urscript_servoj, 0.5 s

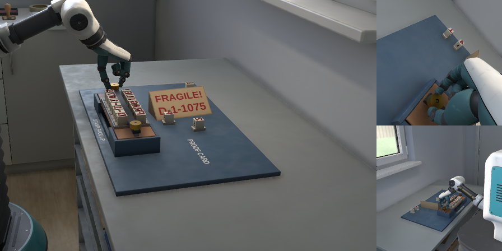R joints 18 14 98 28 -81 -19, 525 -265 85, 0 1 -100, 92 39 0, 10, tips 14 30 124, 15 65 125, 7 44 69, -10 42 62, -22 41 56. Torso joints 412. Base. Camera 473 -1571 548, 18 89 -41, 98 -18 5
servoj([0.3225, 0.2444, 1.7093, 0.4817, -1.4111, -0.3299])
rq_move(228)
set_thumb([0.014, 0.030, 0.124])
set_index([0.015, 0.065, 0.125])
set_middle([0.007, 0.044, 0.069])
set_ring([-0.010, 0.042, 0.062])
set_little([-0.022, 0.041, 0.056])
set_torso([0.412])
set_base([0.000, 0.000, 0.0000])

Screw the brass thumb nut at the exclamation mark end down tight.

servoj([0.3224, 0.2441, 1.7102, 0.4802, -1.4126, -0.3289])
rq_move(229)
set_thumb([0.000, 0.031, 0.124])
set_index([0.029, 0.064, 0.125])
set_middle([0.007, 0.044, 0.068])
set_little([-0.021, 0.041, 0.056])
set_base([0.000, 0.000, -0.0002])
